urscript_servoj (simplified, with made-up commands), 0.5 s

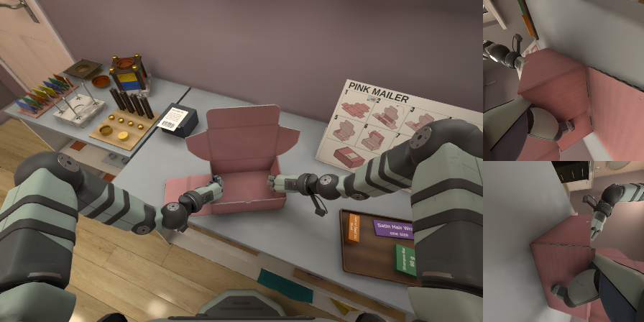R joints 99 22 9 96 -41 8 -130, 510 -126 35, 61 9 -79, -6 100 6, 11, tips 13 30 103, 20 54 106, 4 54 105, -11 53 102. L joints 85 28 24 105 -51 37 -165, 504 97 47, 85 8 -52, -11 99 -2, 0, tips 12 -34 104, 17 -43 106, 1 -44 105, -11 -44 103. Torso joints 767. Base. Head 0 54. Camera 121 1 711, 58 0 -81, 0 -100 0
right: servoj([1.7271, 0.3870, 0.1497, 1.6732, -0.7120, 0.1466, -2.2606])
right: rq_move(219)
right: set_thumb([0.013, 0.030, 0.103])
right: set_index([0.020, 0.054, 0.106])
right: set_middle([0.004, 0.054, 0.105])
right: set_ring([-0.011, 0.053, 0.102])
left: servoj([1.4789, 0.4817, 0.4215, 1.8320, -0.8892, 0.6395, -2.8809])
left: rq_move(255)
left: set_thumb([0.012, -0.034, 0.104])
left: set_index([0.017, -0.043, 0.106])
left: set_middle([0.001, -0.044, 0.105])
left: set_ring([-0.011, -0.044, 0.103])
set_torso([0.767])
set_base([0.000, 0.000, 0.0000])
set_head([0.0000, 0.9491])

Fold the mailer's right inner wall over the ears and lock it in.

right: servoj([1.7703, 0.3341, 0.1270, 1.7195, -0.6471, 0.2069, -2.3116])
right: rq_move(254)
right: set_thumb([0.016, 0.056, 0.090])
right: set_index([0.017, 0.035, 0.098])
right: set_middle([0.004, 0.045, 0.101])
right: set_ring([-0.010, 0.050, 0.100])
left: servoj([1.4657, 0.4831, 0.4148, 1.8223, -0.9197, 0.6283, -2.9100])
left: set_thumb([0.017, -0.065, 0.086])
left: set_index([0.016, -0.022, 0.095])
left: set_middle([0.004, -0.035, 0.100])
left: set_ring([-0.010, -0.039, 0.101])
set_torso([0.765])
set_base([0.000, 0.000, 0.0002])
